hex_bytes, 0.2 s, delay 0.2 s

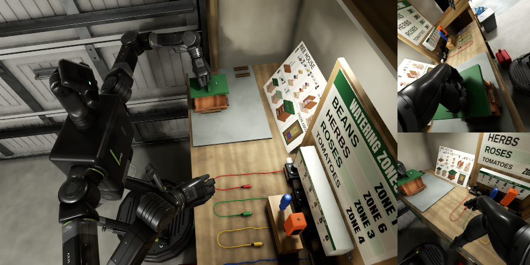R -96 757 335, -16 87 47, 95 0 32, 96, tips 15 -12 123, 21 106 124, 4 106 125, -13 107 122, -28 104 102. L -71 874 889, 4 99 -11, -32 12 94, 0, tips 18 -34 106, 19 -55 108, 6 -43 71, -10 -41 63, -21 -39 57. Base. Camera 1015, -8 81 58, 100 9 0

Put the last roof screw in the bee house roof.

800800800800800800000800800800800800800800800800800800800800800800800800800800800800F128008268017FA7E1801800800800800800800800800800800800800
